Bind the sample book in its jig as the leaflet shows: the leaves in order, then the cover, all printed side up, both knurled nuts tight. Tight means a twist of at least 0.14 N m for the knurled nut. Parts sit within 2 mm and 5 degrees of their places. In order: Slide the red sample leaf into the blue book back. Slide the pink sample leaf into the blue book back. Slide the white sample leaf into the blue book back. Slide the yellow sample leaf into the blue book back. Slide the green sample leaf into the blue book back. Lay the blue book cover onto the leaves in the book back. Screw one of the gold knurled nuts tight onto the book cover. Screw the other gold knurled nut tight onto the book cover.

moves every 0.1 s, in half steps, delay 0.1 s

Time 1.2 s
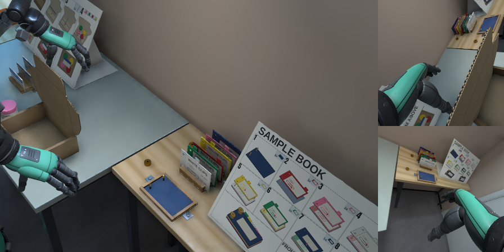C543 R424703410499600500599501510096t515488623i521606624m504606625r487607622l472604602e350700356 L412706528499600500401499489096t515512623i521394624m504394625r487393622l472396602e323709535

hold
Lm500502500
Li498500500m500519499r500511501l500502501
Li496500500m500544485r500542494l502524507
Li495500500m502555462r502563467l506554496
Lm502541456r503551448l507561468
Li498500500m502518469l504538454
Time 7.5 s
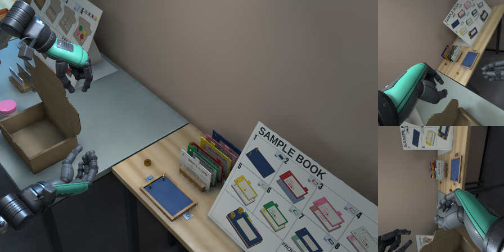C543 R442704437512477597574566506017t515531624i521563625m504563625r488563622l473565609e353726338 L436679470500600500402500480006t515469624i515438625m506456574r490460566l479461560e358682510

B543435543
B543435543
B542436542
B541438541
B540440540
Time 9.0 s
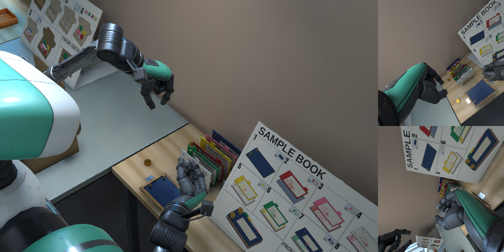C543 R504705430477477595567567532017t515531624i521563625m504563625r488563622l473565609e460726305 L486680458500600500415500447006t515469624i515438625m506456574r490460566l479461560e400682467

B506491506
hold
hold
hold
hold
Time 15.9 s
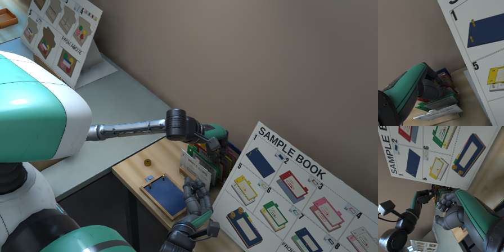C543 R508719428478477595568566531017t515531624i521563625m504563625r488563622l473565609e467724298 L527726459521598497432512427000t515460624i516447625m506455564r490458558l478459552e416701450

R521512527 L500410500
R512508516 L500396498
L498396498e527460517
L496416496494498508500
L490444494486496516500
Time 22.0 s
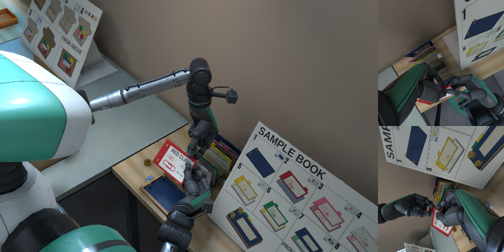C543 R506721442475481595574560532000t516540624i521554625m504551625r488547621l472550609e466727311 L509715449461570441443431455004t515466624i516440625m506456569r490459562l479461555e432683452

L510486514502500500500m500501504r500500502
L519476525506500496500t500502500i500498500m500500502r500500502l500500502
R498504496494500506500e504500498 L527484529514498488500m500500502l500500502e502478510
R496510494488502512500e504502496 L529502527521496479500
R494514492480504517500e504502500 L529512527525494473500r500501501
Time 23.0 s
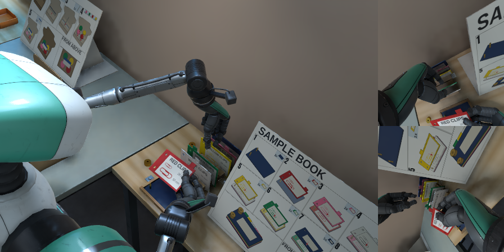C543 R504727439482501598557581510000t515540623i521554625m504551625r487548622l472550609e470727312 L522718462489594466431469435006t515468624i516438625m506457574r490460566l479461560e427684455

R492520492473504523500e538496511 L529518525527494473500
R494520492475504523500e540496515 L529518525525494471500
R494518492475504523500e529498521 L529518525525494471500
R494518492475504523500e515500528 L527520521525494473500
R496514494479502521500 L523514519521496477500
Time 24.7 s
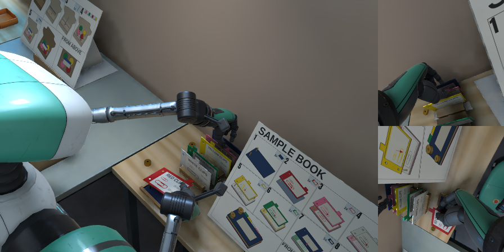C543 R502736436484528595536591479000t515540624i521554625m504551625r487548621l472550609e478726319 L533728471521598496432512428006t515468624i516438625m506457574r490460566l479461560e421693454

R500508500 L498518500
R500506500500500498500 Lt500498500i500502500
R500508498 Lt500496500i500504500
R500512498 Lt500496500i500504500
R498514500 Lt500496500i500505500
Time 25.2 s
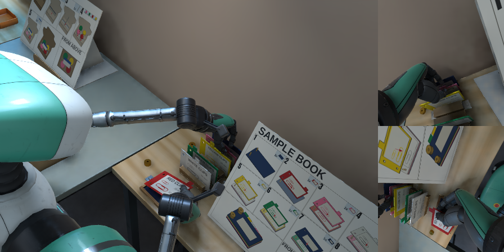C543 R502739436485530594539589478000t515540624i521554625m504551625r487548621l472550609e478726318 L533731471522598496432512428003t515466624i516440625m506457574r490460566l479461560e420694453

R498512500 Lt500496500i501505500
R498512500 Lt500496500i501505500
R500512500 Lt500496500i501505500
R500508500 Lt500496500i500504500
Lt500499499i500502499
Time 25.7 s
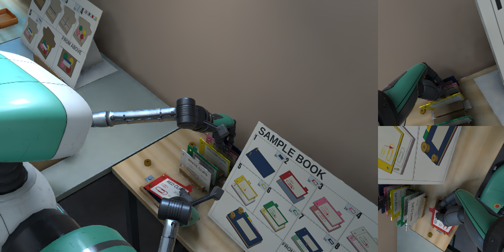C543 R502742436485530594539589478000t515540624i521554625m504551625r487548621l472550609e477726318 L533731471522598496432512428000t515461625i517446626m506457574r490460566l479461560e420694453

Lt501495498i501506497m500500499r500500499l500500499
Lt500493497i501507497m500500497r500500497l501500497
Lt501489497
Li501505498m500500497r500500497
Lm500500497r500500497l500500498
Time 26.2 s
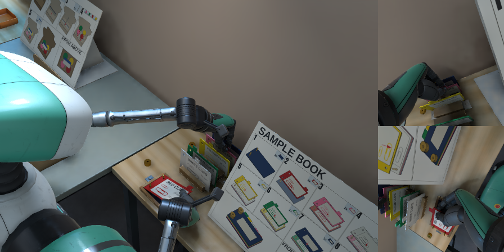C543 R502742436485530594539589478000t515540624i521554625m504551625r487548621l472550609e477726318 L533731471521598496432512428000t515462625i517450625m506457572r490460563l479461557e420694453

Lm500500497l500500498
Rt500508497i500496498r500499500 L500498500m500500497r500500497l500500498
R500498500t500503499i500499499m500499499r500499500 L500484498m500500497l501499498
R498494500t500499500i500501500m500501500r500501500l500501500 L500466498
R498492502496500502500t500499500i500501500r500502500l500502500 L502448500m500499497r500499498l500499498
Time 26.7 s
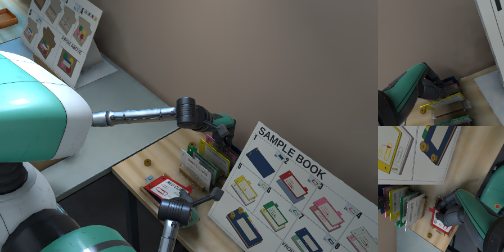C543 R502742436485530594539589478000t515539624i521555625m504551625r487548622l472550609e477726318 L533729471521598496432512428000t515462625i517450625m506456567r490460559l479460554e420693454

R498490504490500504500t500498500i500502500m500502500r500503500l500503500 L500440500
R502492504484500508500t500498500i500502500m500503500r500503500l500503500 L500428500e508470514
R504494504478500511500t500494500i500506500m500508500r500507500l500505500 L500420500r500498499
R504494504476498513500t500494500m500510500r500511500l500511500 L500416500
R504496502478498511500m500507500r500509500l500509500 L498420496498500502500
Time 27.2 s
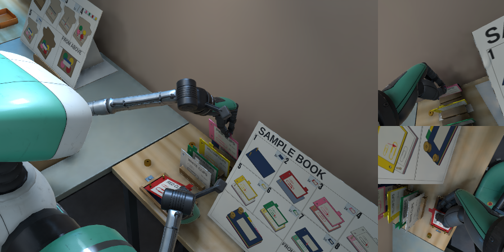C543 R503740437482540590533588467009t515535624i521559625m504557625r487555622l472555609e480725326 L533712471522598496432512428000t515462625i517450625m506456564r490458557l479459552e422686457

R510502494486500506500i500502501r500507500l500507500e519494517 L490436490494498508500
R518508483l500504500 L479458483488498514500
R521508475 L473482479485498520500
R521502473e519500471 L471498477483498523500
R519498477504498498500e521500467 L469506477481498523500
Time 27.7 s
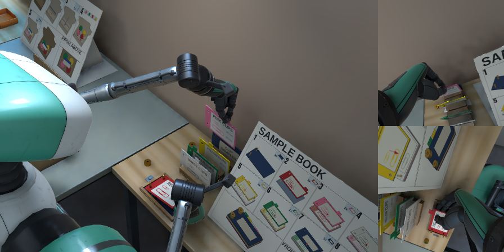C543 R506742433480547586530587460016t515531624i521562626m503562625r487563622l472565609e483724325 L529700468511599488433499426000t515462625i517450625m506456564r490457557l479459552e426681458

R518492483510498494500 L469506477481496523500
R510484490520498489500 L469504477483496523500
R504476494530498485500 L469504477483498523500
R500474498533496481500 L469506477483498525500
R502472500533496481500 L469508477481498523500
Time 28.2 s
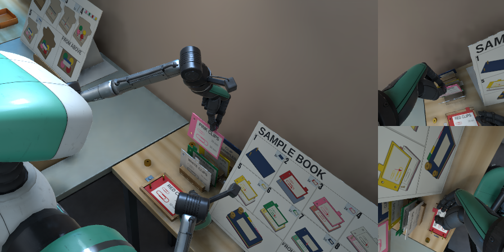C543 R509738430482534592538589474016t515531624i521562626m503562625r487564622l472565609e482725315 L520702461493596473437475426000t515462625i517450625m506456564r490457557l479459552e428680457

R504472500533498481500 L471512479481500521500
R504472500533498481500i500501500e487496452 L474520485479504519500
R502474500535498481500e489496454 L476526487476508517500t502488497i500504499l500499500
R502474500535496481500 L478530489476510515500
R502474500533498481500 L478534491476512515500
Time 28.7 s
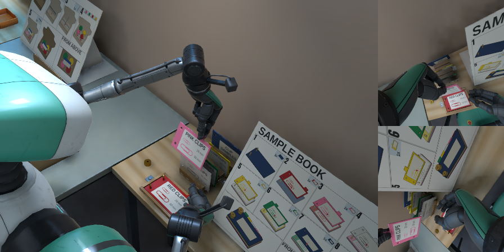C543 R510731431483511598551586499016t515531624i521563626m503562625r487564622l472565609e480725306 L513706456478588458442454434000t515462625i517450625m506456564r490457557l478459552e429680456

R504472502533498481500 L480532491476512513500i501507498
R502474502533498481500 L480532491478510513500
R502476500534496483500 L482530491480510513500
R502478500528496485500 L486524494484508510500
R502484500522498489500 L490518496488506506500
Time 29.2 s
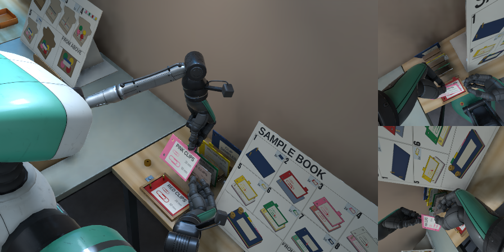C543 R510722431480483596565571526017t515531624i521563626m503562625r487564622l472565609e478724298 L507714453462573443443434452000t515460625i516448626m506456564r490457557l478458552e430683454

R502490500512500494500 L494508498494502502500
L496502498
hold
hold
hold
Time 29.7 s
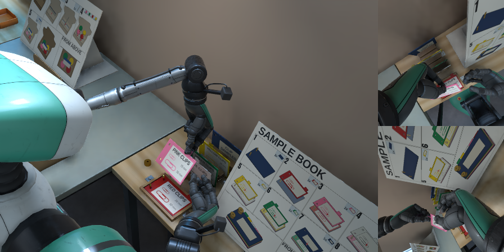C543 R511721431478477595568566531017t515531624i521563626m503562625r487564622l472565609e478723298 L506716452460571441443431455000t515460625i516448626m506456564r490457557l478458552e430684454

R494500510500502494500
R489500522500504488500
R483500533500504486500
R481498535500502490500
R481500535
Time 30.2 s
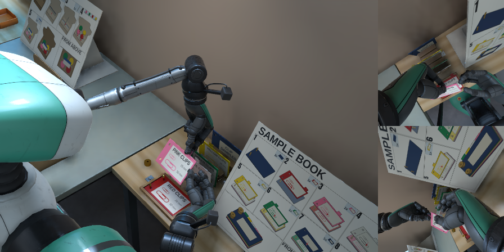C543 R508721437478479595573561530017t515531624i521563626m503562625r487564622l472565609e472726304 L506716452460571441443431455000t515460625i516448626m506456564r490457557l478458552e430684454

R483500531500500498500
R491500520
hold
hold
Rt500501500i500496500m501497500r500497500l500497500
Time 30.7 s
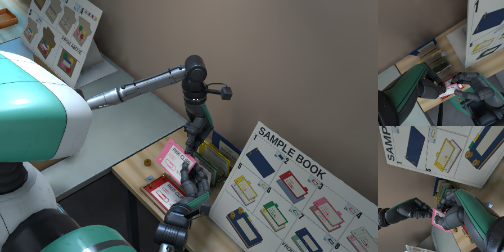C543 R506721441478479595574560530017t515531624i521563626m503562625r487564622l472565609e470727309 L506716452460571441443431455000t515460625i516448626m506456564r490457557l478458552e430684454

Rt500504500i500494500m501495500r500495500l500494500
Ri500494500m500495500r500495500
Ri500494500m500495500r500495500l500494500
Rt500503501i500494500m500495500r500495500l500494500
Rt500503501i500494500m500495500r500495500l501494500
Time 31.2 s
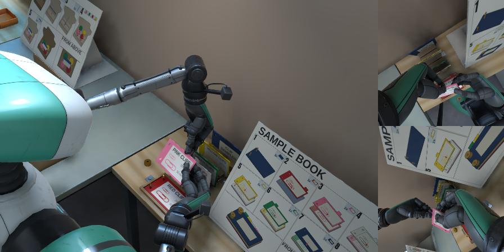C543 R506721441478479595574560530005t515535624i521555626m504555625r487556622l472557609e470727309 L506716452460571441443431455000t515460625i516448626m506456564r490457557l478458552e430684454

Rt500504500m500495500r500495500l501496500
Rt500506500r500496500
Rt500504498i499495498m500500499r500494500l500496500
Rt500509497i499493498m500499499r500495500l500496500
Rt501513495i499491497m500497498
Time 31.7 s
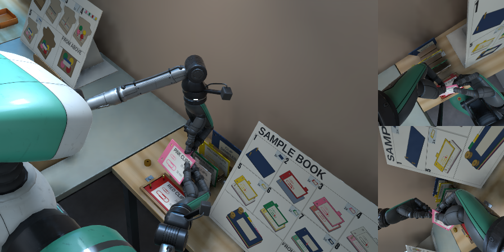C543 R506721441478479595574560530000t515538625i521552626m504552625r487549622l472550610e470727309 L506716452460571441443431455000t515460625i516448626m506456564r490457557l478458552e430684454

Rt501514495i499491497r501497499
Rt501514495i499490496
hold
hold
hold
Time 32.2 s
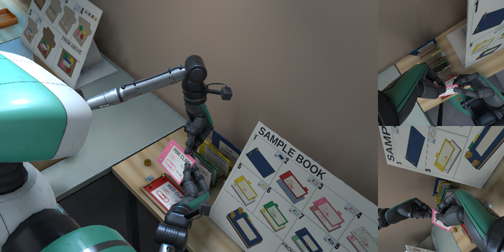C543 R506721441478479595574560530000t515539624i521552626m504551625r488548622l473549609e470727309 L506716452460571441443431455000t515460625i516448626m506456564r490457557l478458552e430684454

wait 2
Lt501495499i500504499
Lt500499500i500499500
Lt500501500
Lt500501499i500498500
Lt500502499i499497500
Lt500502499i499495500
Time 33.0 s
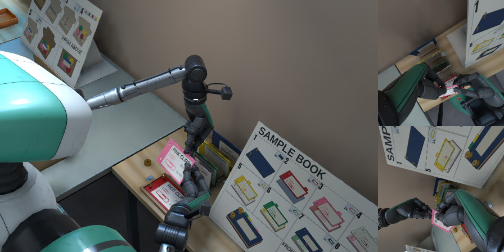C543 R506721441478479595574560530000t515539624i521551626m504551625r488548622l473549609e470727309 L506716452460571441443431455000t514463625i517448626m506456564r490457557l478458552e430684454

Lt501507500i498485501m500501504r500500502l500501502
Lt501507500i498483500m500500506l501503503
Lt500503500i499493498m500501507r500502506l501502504
Lt500499500i500501499m500500502l500500502
L504492506m500500502r499500503l500500502
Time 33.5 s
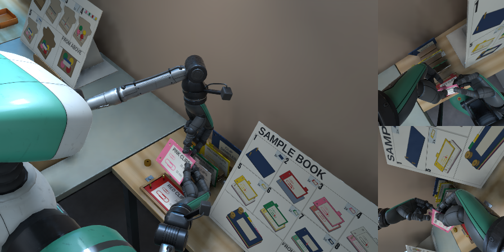C543 R506721441478479595574560530000t515539624i521551626m504551625r488548622l473549609e470727309 L506716452460571441443431455007t515469625i515437625m507457571r490459562l479461556e430684454

L513478518502500498500m500500502r500500502l500500502
R498502498498500502500 L515478522508498492500t500501500i500500499r500500502
R498506496492502508500e500498498 L510494514518496483500i500499500m500500502l500500502e476502513
R496512494484502514500 L502510504523494477500r500500502
R494514492479502521500e512498500 L498514502525494475500r500501501
